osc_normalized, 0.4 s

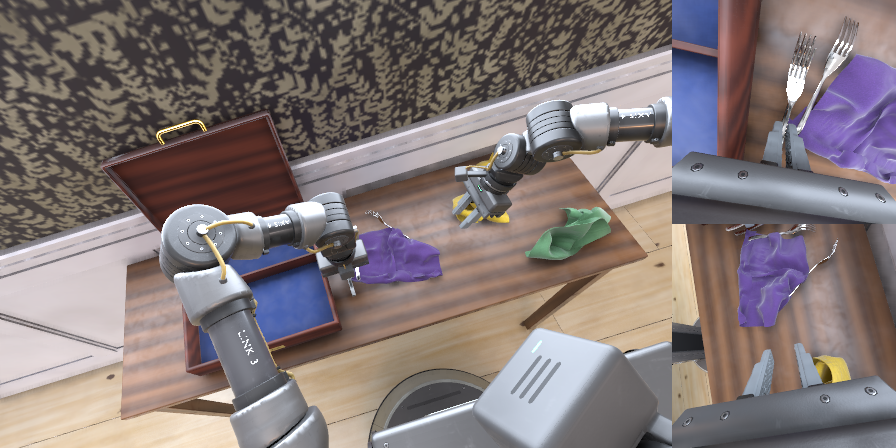R 505 -151 101, 0 42 -91, 100 -1 0, 30. L 483 149 30, 0 -1 -100, -1 -100 1, 7. Base. Camera 128 145 883, 51 -1 -86, -26 -95 -15

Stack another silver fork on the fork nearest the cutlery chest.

[0.000, 0.000, 0.000, 0.000, 0.000, 0.000, 0.45, 0.080, 0.002, -0.024, 0.000, 0.000, 0.000, 0.90, 0.000, 0.000, 0.000]
